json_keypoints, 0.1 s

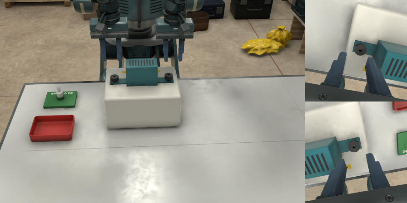R 464 -97 220, 0 0 -100, 0 -100 0, 34. L 473 94 216, 0 0 -100, -1 -100 0, 33. Base. Camera 1488 -36 790, -81 5 -59, 6 100 0
{"right": {"points": [463.8, -97.9, 339.7, 463.5, -70.2, 219.8, 463.6, -124.6, 219.6]}, "left": {"points": [472.7, 94.4, 336.3, 472.9, 67.5, 216.4, 473.2, 120.8, 216.3]}, "base": [0.0, 0.0, 0.000]}

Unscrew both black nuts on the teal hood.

{"right": {"points": [466.5, -96.4, 336.6, 466.9, -70.8, 216.6, 466.9, -122.2, 216.7]}, "left": {"points": [473.2, 87.8, 335.4, 473.7, 60.9, 215.6, 474.1, 113.3, 215.2]}, "base": [-0.1, 0.0, 0.000]}
